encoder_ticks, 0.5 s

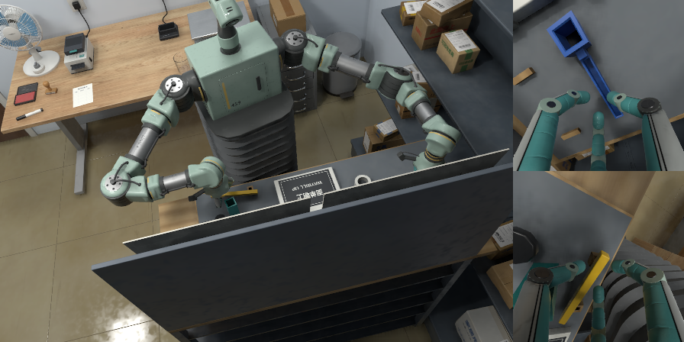R joints 77 54 -87 135 -120 111 66, 282 -216 914, -30 3 -95, -89 34 29, 43, tips 0 -30 146, 25 15 147, -26 15 147. L joints 72 46 -61 64 -145 121 140, 579 406 922, -2 -9 -100, -98 20 0, 30, tips 0 23 147, 20 -11 147, -20 -12 147. Torso joints 377. Base. Camera 1103 -262 2137, -56 13 -82, 40 91 -12
2922,2659,1054,3580,685,3305,2794,43,0,-30,146,25,15,147,-26,15,147,2864,2572,1358,2774,397,3430,3645,30,0,23,147,20,-11,147,-20,-12,147,377,0,0,2048

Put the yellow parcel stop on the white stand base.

2912,2664,1048,3579,673,3294,2787,38,0,-26,146,21,12,147,-22,13,147,2864,2570,1358,2771,396,3429,3644,30,0,23,147,20,-11,147,-20,-12,147,377,0,0,2048
